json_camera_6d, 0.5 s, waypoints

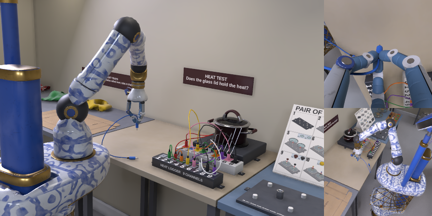R -115 54 1604, -5 98 22, 99 1 16, 2, tips 0 -8 146, 9 5 146, -8 5 147. Base. Camera 590, 4 -97 -24
{"arm": {"position": [-0.115, 0.054, 1.604], "rotation": [-0.155, -0.222, 0.963, 0.987, 0.014, 0.162], "gripper": 0.002, "thumb": [0.000, -0.008, 0.146], "index": [0.009, 0.005, 0.146], "middle": [-0.008, 0.005, 0.147]}, "base": [0.000, 0.000, 0.000]}

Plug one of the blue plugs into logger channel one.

{"arm": {"position": [-0.024, 0.055, 1.491], "rotation": [0.497, -0.162, 0.853, 0.863, 0.192, -0.467], "gripper": 0.000, "thumb": [0.000, -0.004, 0.144], "index": [-0.001, 0.000, 0.140], "middle": [-0.002, 0.004, 0.145]}, "base": [0.000, 0.000, 0.000]}
